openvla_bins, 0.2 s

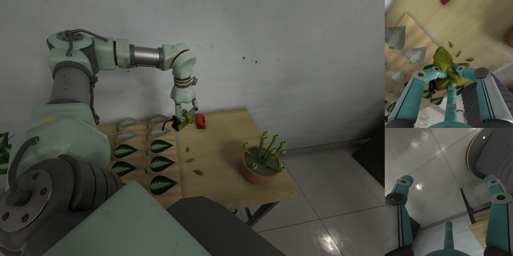R 477 476 234, 0 69 73, -65 -55 52, 142, tips 0 -82 147, 71 41 147, -71 41 147. L -34 -53 683, 0 69 72, 100 0 -1, 10, tips 0 15 144, 3 -8 141, -16 0 143. Base. Head 40 46. Camera 699, 0 -69 -72

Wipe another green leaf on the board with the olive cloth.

129 129 128 128 128 128 255 128 128 128 128 128 128 128 128 128 129 128 128 128 128 128 59 128 128 128 128 128 128 128 128 128 128 128 128 128 128
